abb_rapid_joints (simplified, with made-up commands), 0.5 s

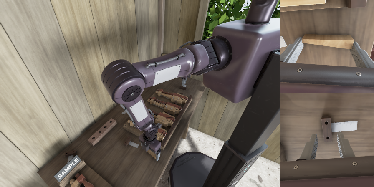R joints 86 22 -126 70 -52 8 -73, 541 -176 862, 1 0 -100, 58 -81 1, 38. L joints 48 100 -123 120 -17 -22 -158, 118 411 824, 0 -1 -100, -93 -36 0, 92. Torso joints 848. Base. Camera -259 608 1546, 74 -32 -59, -43 -90 -6
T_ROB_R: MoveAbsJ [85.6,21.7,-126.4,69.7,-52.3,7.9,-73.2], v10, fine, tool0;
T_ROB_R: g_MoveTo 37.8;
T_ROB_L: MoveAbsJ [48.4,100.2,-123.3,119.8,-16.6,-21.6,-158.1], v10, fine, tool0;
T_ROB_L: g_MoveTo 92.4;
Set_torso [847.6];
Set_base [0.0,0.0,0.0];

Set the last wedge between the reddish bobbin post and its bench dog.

T_ROB_R: MoveAbsJ [85.6,21.8,-126.4,69.8,-52.3,7.9,-73.2], v10, fine, tool0;
T_ROB_L: MoveAbsJ [48.7,106.2,-119.6,124.9,-21.5,-21.8,-157.2], v60, fine, tool0;
T_ROB_L: g_MoveTo 82.8;
Set_base [-0.1,0.0,0.0];
